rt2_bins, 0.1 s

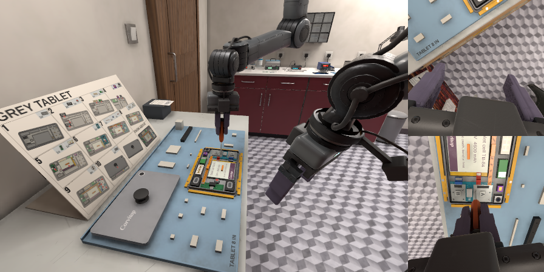R 243 -62 116, 0 0 -100, 100 8 0, 16. L 110 213 138, 18 -21 -96, -77 -64 0, 94. Base. Camera 254 511 395, 7 -88 -47, -100 -8 -1

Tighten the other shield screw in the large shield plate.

0 128 128 128 128 128 92 217 128 128 128 128 128 128 1 128 128 128
